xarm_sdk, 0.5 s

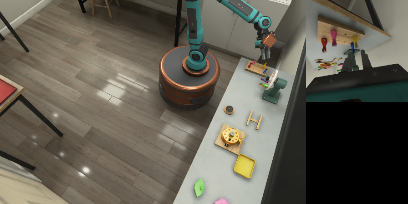R 547 -120 896, 50 -54 -68, 75 66 2, 24. Base. Camera 330 -1342 1952, -26 46 -85, 89 45 -3
arm.set_servo_cartesian([547.0, -119.8, 896.1, 178.3, 47.0, 130.3])
arm.set_gripper_position(187)
base.move(0.0, 0.0, 0.0)

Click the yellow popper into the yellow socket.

arm.set_servo_cartesian([550.3, -119.7, 884.8, 180.0, 47.1, 132.4])
